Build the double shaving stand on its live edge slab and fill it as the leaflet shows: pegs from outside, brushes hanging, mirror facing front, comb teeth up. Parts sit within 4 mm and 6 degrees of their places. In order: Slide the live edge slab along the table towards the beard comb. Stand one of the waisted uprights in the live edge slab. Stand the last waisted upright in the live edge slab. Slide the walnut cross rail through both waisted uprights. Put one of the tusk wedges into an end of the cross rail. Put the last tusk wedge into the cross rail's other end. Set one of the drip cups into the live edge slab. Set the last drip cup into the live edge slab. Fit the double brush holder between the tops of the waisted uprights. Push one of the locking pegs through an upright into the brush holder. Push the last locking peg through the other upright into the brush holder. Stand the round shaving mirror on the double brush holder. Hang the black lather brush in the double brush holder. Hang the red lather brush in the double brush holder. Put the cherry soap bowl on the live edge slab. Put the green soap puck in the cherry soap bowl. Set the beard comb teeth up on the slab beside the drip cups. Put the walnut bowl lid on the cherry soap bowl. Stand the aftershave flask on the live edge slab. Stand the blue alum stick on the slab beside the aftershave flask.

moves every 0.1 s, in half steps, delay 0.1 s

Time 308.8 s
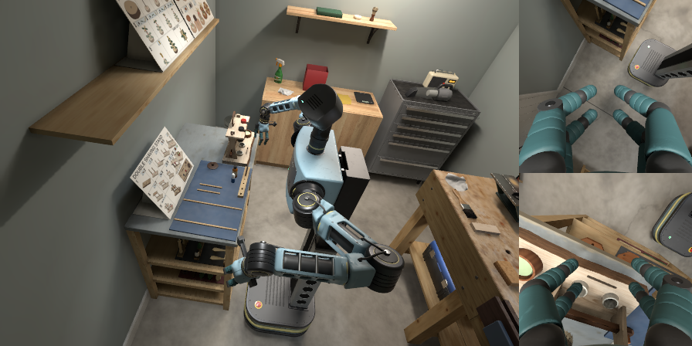C542 R530758617490600500534503406073t518454631i519544631m481544631r481456631e589665581 L508702356478594528591509540021t519518631i519481631m481481631r481518631e597652341

R533470419488536561500e629484436
R519476412488538565500e627500424
R506484408488538565500e611518420
R492492404488538565500e595526421
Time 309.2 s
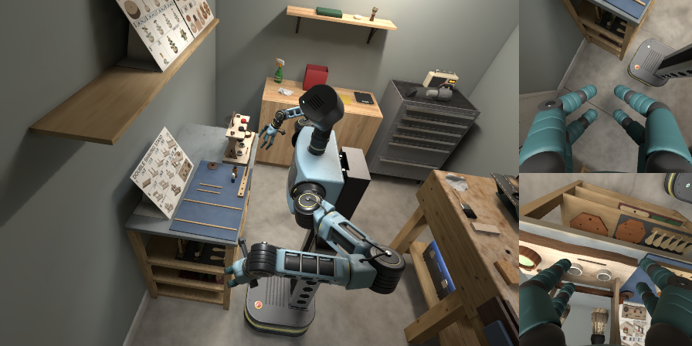C542 R534753603455589501511507401086t518449631i519551631m481551631r481449631e611662571 L509702356478593528591509540021t519518631i519481631m481481631r481518631e597652340

R479500396488534559500
R468504391492528549500
R453508393494518531500
R443512396496508518500e395430583
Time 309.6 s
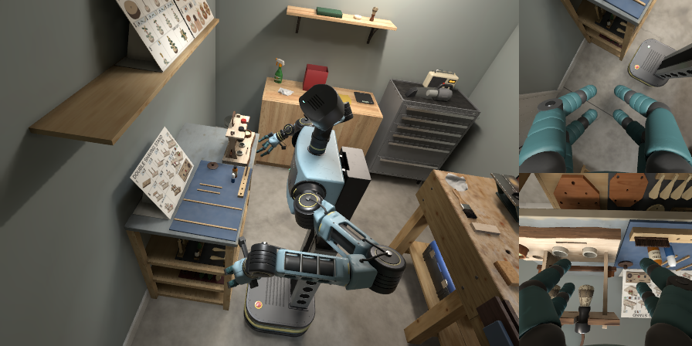C542 R529752583428568510488502401086t518449631i519551631m481551631r481449631e621662562 L509702355478593528591509540021t519518631i519481631m481481631r481518631e597652340

R432526401e361454597
R421538407e365506581
R423542422498500498500
R435536443
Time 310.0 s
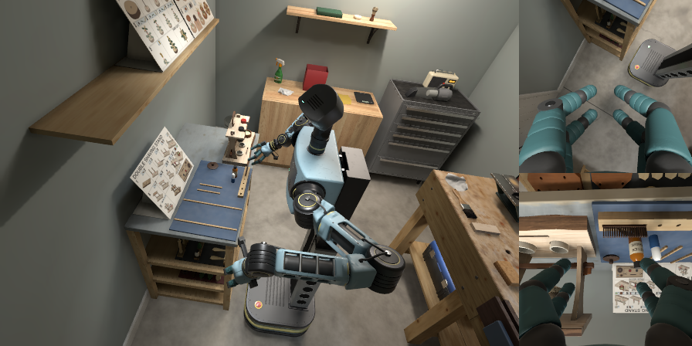C542 R517756568426566509487500401086t518449631i519551631m481551631r481449631e602657575 L508702356478593528591509540021t519518631i519481631m481481631r481518631e597652341

R456524464
R478512483
hold
hold
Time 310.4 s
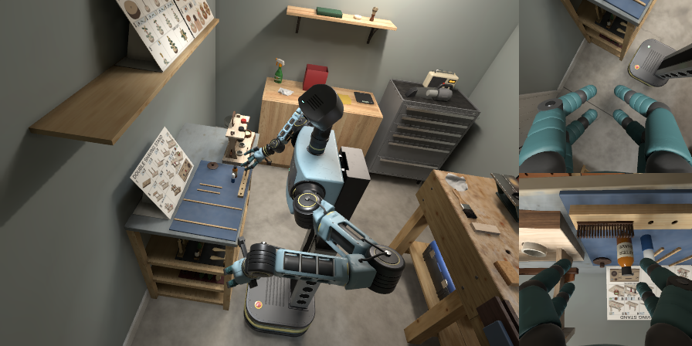C542 R509761562426567509487500401086t518449631i519551631m481551631r481449631e589663581 L508702356478593528591509540021t519518631i519481631m481481631r481518631e597652341

hold
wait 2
R500516500
R502532500500502502500
R502542500
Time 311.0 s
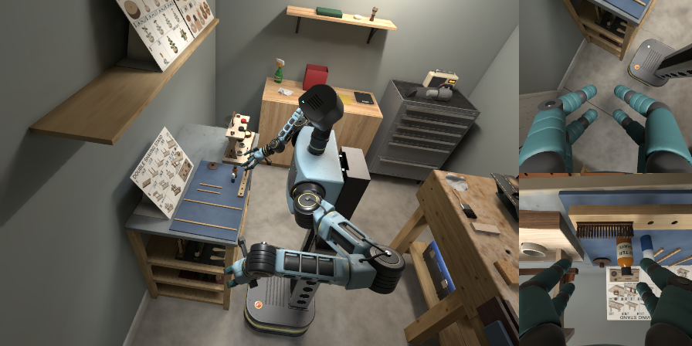C542 R509761562426567509487500401086t518449631i519551631m481551631r481449631e589663581 L509702356478593528591509540021t519518631i519481631m481481631r481518631e597652340

R502544500
R500540500
R500534500
R502522498
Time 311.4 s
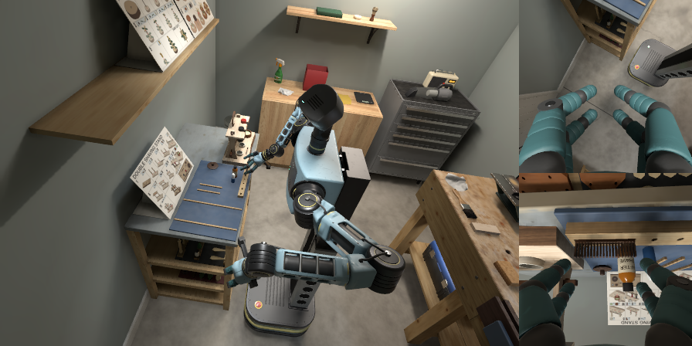C542 R509769563426566510487500401086t518449631i519551631m481551631r481449631e582668582 L509702356478593528591509540021t519518631i519481631m481481631r481518631e597652341

hold
R502502500
Rt500506500i500494500m500495500r500505500
hold
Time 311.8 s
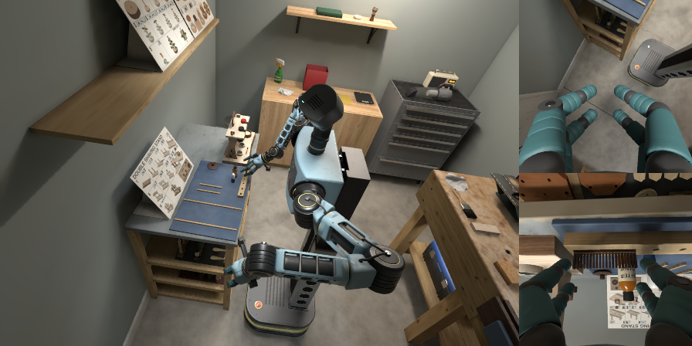C542 R509772562426566510487500401086t518449631i519551631m481551631r481449631e580670583 L509702356478593528591509540021t519518631i519481631m481481631r481518631e597652341

Rt500506500m500495500
Rt500504500i500495500m500495500r500505500
Rt500501500i500499500m500496500r500505500
Rt500510500i500484500m500486500r500514500
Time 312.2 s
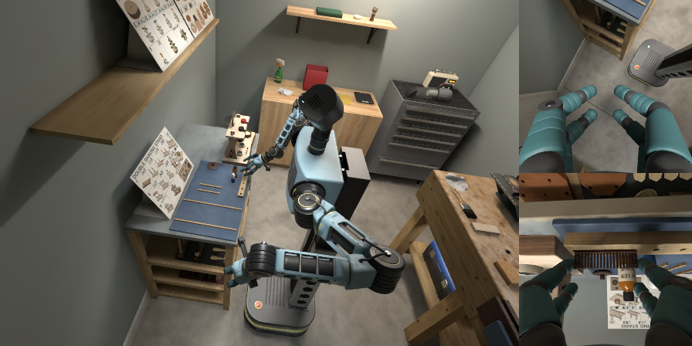C542 R509772562426567510487500401077t518454631i519547631m481545631r481454631e580670583 L509702356478593528591509540021t519518631i519481631m481481631r481518631e597652340

Rt500520499i500470497m500473497r500526497
Rt500522498i500466496m500472496r500528496
R500496500t500516499i500475498m500488498r500512498
R500482500t500511500i500482499m500505501r500495501
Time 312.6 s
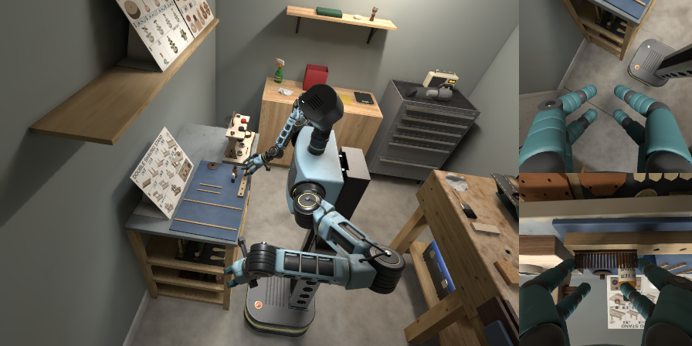C542 R509772562426566510487500401073t518456631i519546631m481524630r481476630e580670583 L509702356478593528591509540021t519518631i519481631m481481631r481518631e597652340

R500468500t500508500i500486500m500515503r500485503
R502458500t500505500i500490500m500516502r500484502
R502460500t500504500i500492500m500513501r500487501
R500472500t500503500i500494500m500510500r500490500
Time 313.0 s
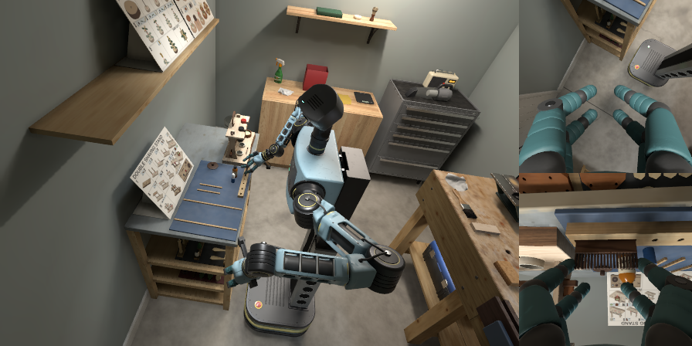C542 R509767562426567510486500401075t518456631i519546631m481531631r481468631e584667582 L509702356478593528591509540021t519518631i519481631m481481631r481518631e597652340

Rt500503500i500495500m500507500r500493500
Rt500502500i500496500m500506500r500494500
Rm500503500
Rt500505500i500491500m500498500r500502500
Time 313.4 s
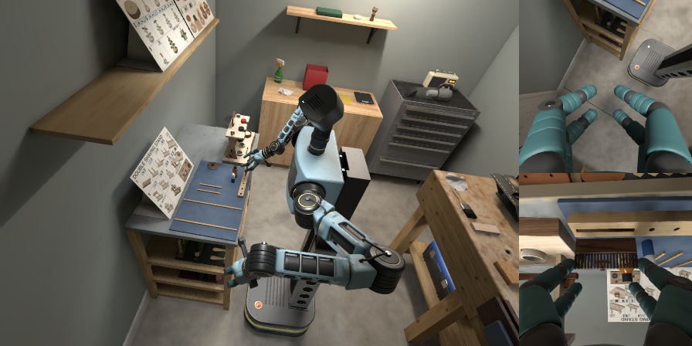C542 R509764563426567510487500401076t518455631i519547631m481542631r481458631e587665581 L509702356478593528591509540021t519518631i519481631m481481631r481518631e597652340

R502496502t500509500i500486500m500491500r500509500
R506484519t500511500i500483500m500488499r500512499
R509472541t500510501i500485501m500492500r500508500
R515462572498498502500t500510500i500486500m500497500r500503500
